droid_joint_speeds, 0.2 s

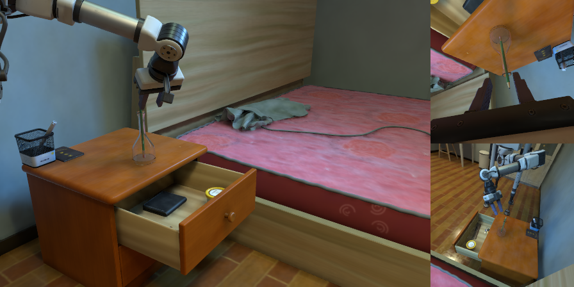R joints -59 111 103 114 110 92 55, 744 164 544, 25 60 -76, -93 37 -1, 40. Torso joints 222. Camera 59 -550 791, 76 55 -35, 59 -81 0

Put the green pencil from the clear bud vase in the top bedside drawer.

[0.00, 0.00, 0.01, -0.02, 0.01, -0.01, 0.02, 0.75, 0.000]
